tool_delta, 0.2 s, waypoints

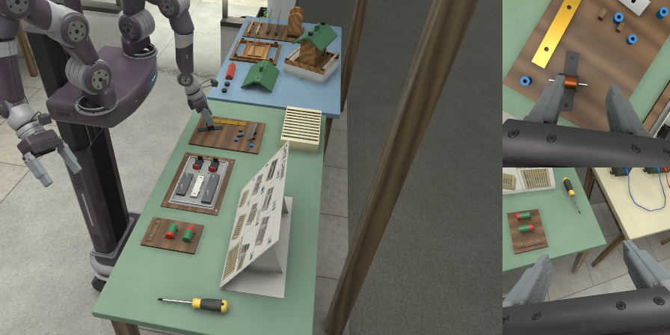R -477 762 805, 58 65 -49, -36 -33 -87, 94. L -132 985 1420, 39 92 9, 21 1 -98, 56. Base. Camera 1074, 3 66 75, 100 -5 0

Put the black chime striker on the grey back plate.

R500500500500500500500 L491483490501499497500 B500500500
